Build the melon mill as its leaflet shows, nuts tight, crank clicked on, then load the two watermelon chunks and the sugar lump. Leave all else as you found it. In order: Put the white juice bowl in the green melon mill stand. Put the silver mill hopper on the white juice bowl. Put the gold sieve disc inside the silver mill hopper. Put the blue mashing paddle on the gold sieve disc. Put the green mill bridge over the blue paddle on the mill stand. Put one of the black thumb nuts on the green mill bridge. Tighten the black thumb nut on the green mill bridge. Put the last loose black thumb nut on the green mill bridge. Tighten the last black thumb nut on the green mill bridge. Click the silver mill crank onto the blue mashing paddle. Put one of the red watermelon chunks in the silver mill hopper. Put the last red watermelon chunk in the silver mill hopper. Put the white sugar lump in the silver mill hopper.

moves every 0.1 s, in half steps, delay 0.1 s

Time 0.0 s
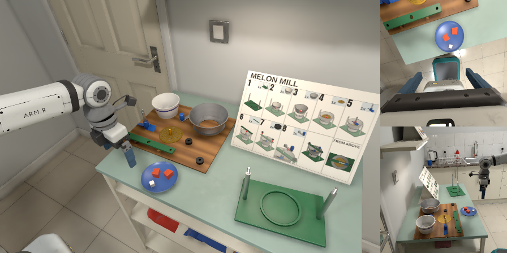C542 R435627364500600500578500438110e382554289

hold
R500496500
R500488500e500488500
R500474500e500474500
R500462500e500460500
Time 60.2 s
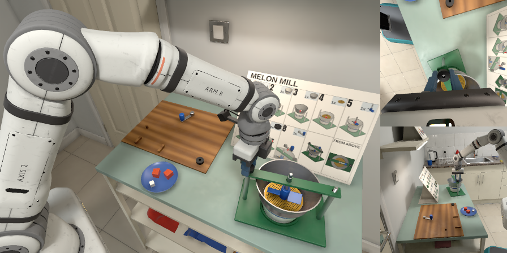C542 R529633351500600500577500564029e452529323

R497500501500622500500
R497500501500622500500
R497500501500620500500
R497500501500620500500
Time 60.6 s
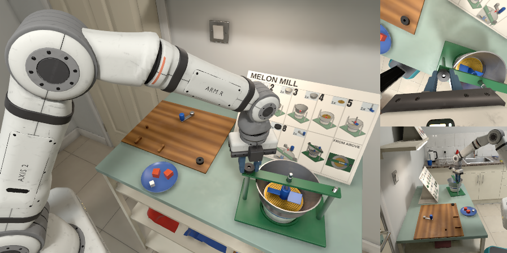C542 R529633351500600500599500483029e452529323

R497500501501622498500
R496500502501622498500
R496500502500622500500
R496500502502622501500
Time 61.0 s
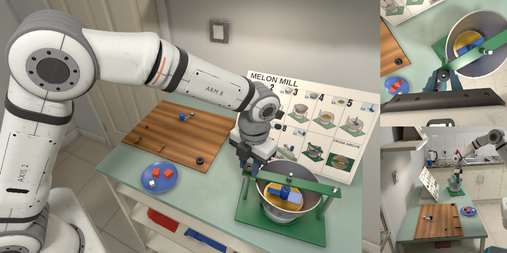C542 R529633351500600500551500414029e452529323

R496500502502622501500
R496500502502622501500
R495500504503622499500
R495500504503622499500
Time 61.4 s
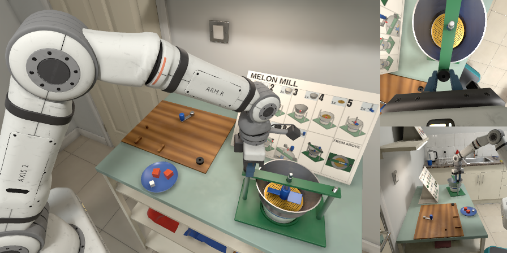C542 R529633351500600500467500406029e452529323

R497500505502622501500
R497500505502622501500
R497500505503620499500
R497500505503620499500
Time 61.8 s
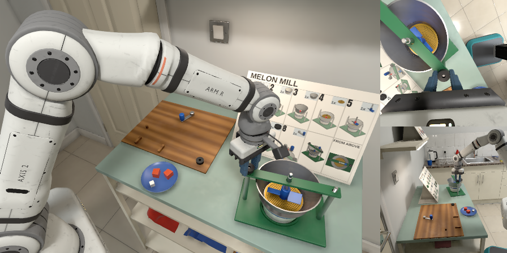C542 R529633351500600499407500464029e452530324

R497500505503622499500
R500500504503622499500
R500500504501622498500
R500500504501622498500
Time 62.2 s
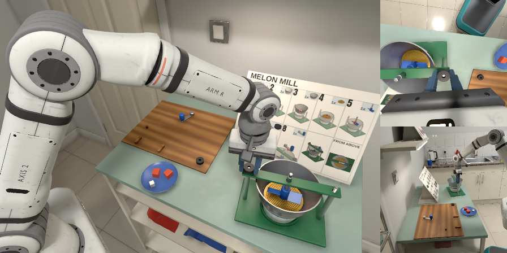C542 R529633351499600500413500548029e452530323

R500500504501614498500
R500500504501574498500
hold
hold
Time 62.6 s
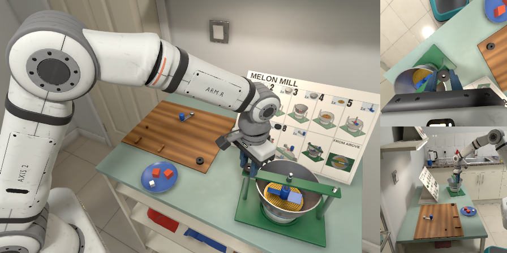C542 R529633351499600500451500587029e452530323

R501500503
R500500500500500500500
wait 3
R501500503500494500515
R500498504501482498509
R500498504501446498500
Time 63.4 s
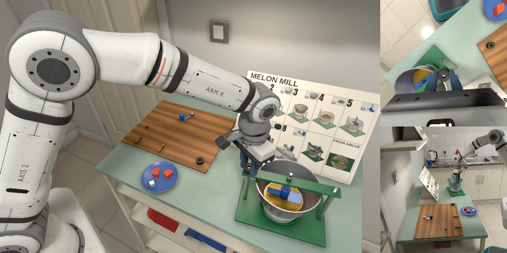C542 R529633351499600500448500586031e452530323

R499498502498408499500
R500500500498386499500
R500500500500382500500
R498500499500382500500
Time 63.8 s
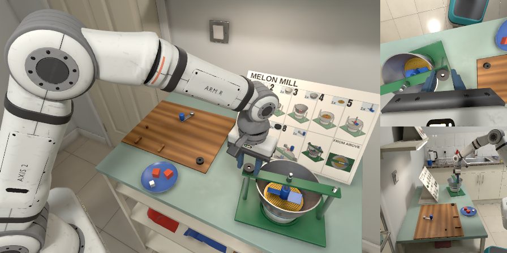C542 R529633351500600500407500537038e452529324

R501500498500384500500
R500500500500384500500
R500500500499382502500
R500500500499382502500
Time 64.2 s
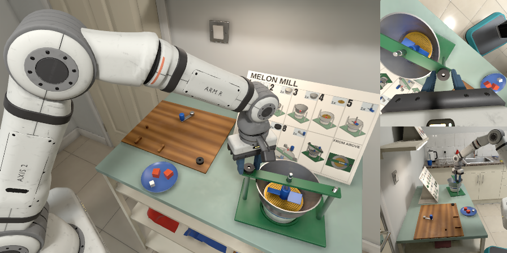C542 R529633351500600500410500456038e452529323

R500500500500384500500
R500500500500384500500
R498498499498382499500
R500498500498382499500
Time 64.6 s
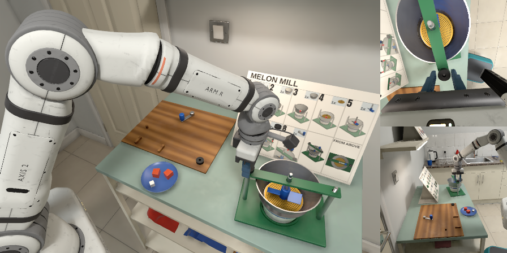C542 R529633351500600500473500404038e452529324

R500500500500384500500
R500500500500384500500
R500500500500382500500
R500498500500382500500
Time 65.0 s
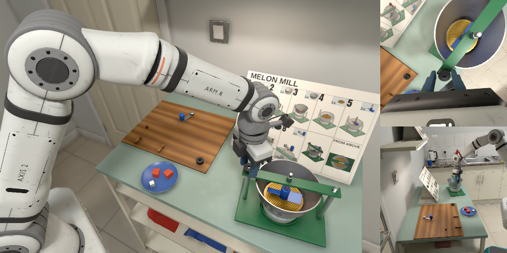C542 R529633351500600500554500416038e452529323

R500500500498382499500
R501500498498384499500
R498500499498384499500
R498500499499384502500
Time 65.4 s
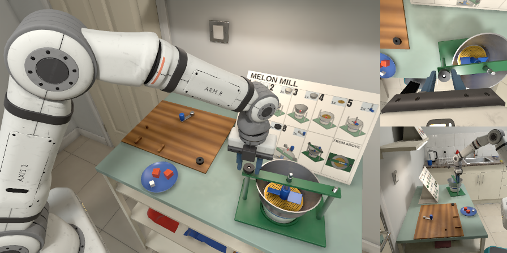C542 R529633351500600500599500483038e452529323

R500500500499382502500
R500500500500382500500
R500498500500382500500
R500498500500384500500
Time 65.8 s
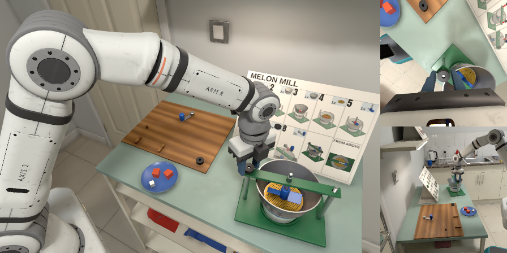C542 R529633351500600500578500562038e452529323

R500500500500384500500
R500500500500382500500
R498498499500390500462
R500500500500436500500
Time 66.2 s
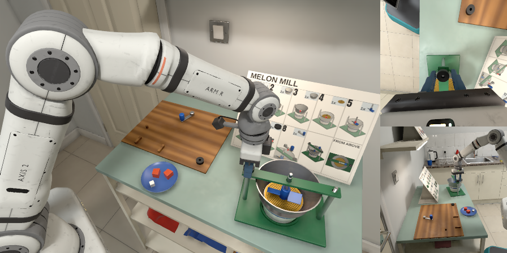C542 R529633351500600500506500600038e452529323

R500500500500490500500
R501500503501550498500
R501500503501592498500
R501500503501614498500
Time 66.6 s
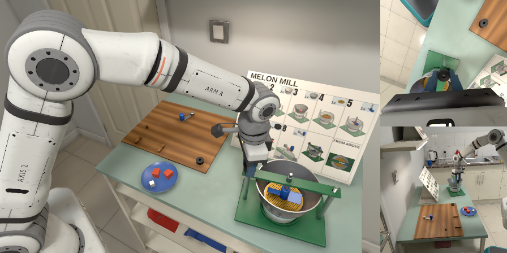C542 R529633351500600500510500599029e452529323

R501500503500620500500
R501500503503620499500
R499500502501618498500
R499500502500618500500
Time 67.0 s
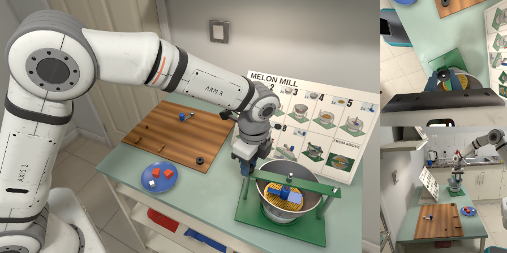C542 R529633351500600500581500559029e452529323

R499500502503618499500
R499500502501618498500
R499500502501618498500
R497500501501618498500
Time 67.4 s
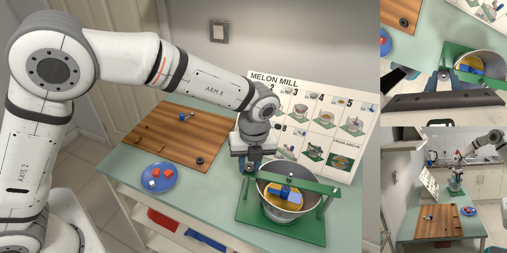C542 R529633351500600500598500479029e452530324

R497500501501618498500
R497500501500618500500
R496500502500618500500
R496500502500618500500
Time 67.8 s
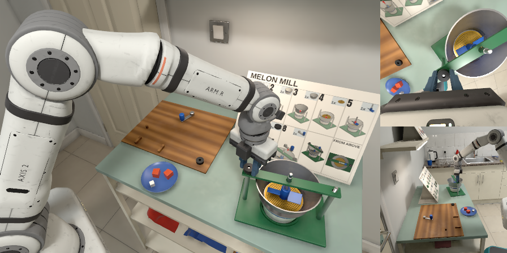C542 R529633351500600500550500413029e452530324

R496500502502618501500
R496500502503618499500
R496500502501616498500
R495500504501616498500
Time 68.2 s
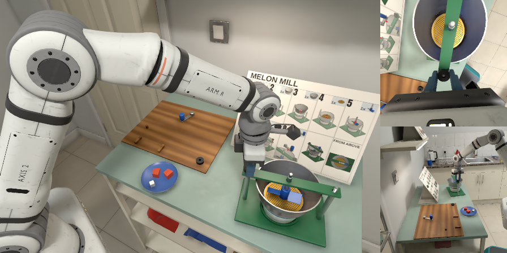C542 R529633351500600500469500405029e452529323

R495500504503618499500
R497500505503618499500
R497500505503618499500
R497500505503618499500
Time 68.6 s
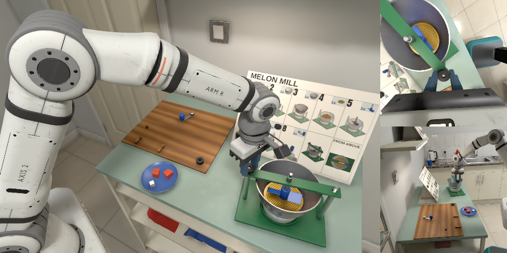C542 R529633351500600499409500459029e452530324

R497500505503618499500
R497500505503618499500
R499500506501616498500
R499500506501616498500
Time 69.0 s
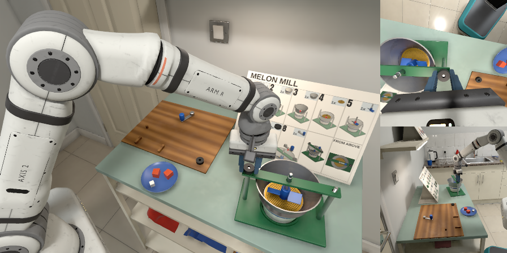C542 R529633351499600499409499541029e452530324

R500500504502610497500
R500500504501572498500
R500500504501530498500
hold
